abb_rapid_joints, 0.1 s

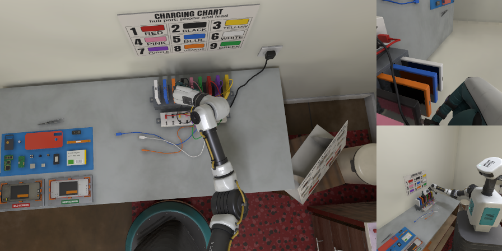R joints 29 45 71 72 -55 -105, 602 -532 1013, 69 -36 -62, 42 90 -5, 0, tips 17 38 124, 16 54 125, 7 45 61, -10 43 55, -22 42 50. Torso joints 430. Base. Camera 300 -368 2091, 14 -9 -99, -56 -83 -1
MoveAbsJ [28.6,44.7,70.8,72.1,-54.9,-104.9], vmax, fine, tool0;
g_MoveTo 0.0;
Set_thumb [17.2,37.9,124.3];
Set_index [16.3,54.0,125.4];
Set_middle [6.6,45.3,61.4];
Set_ring [-10.3,43.5,55.1];
Set_little [-22.4,42.1,49.9];
Set_torso [430.3];
Set_base [0.0,0.0,0.0];

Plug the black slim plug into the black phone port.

MoveAbsJ [28.5,44.6,70.6,72.1,-54.6,-105.3], vmax, fine, tool0;
Set_thumb [18.5,56.9,116.9];
Set_index [20.4,33.8,116.3];
Set_middle [6.6,44.8,62.2];
Set_ring [-10.7,42.9,55.6];
Set_little [-22.1,42.0,49.8];
Set_base [0.2,0.0,0.0];
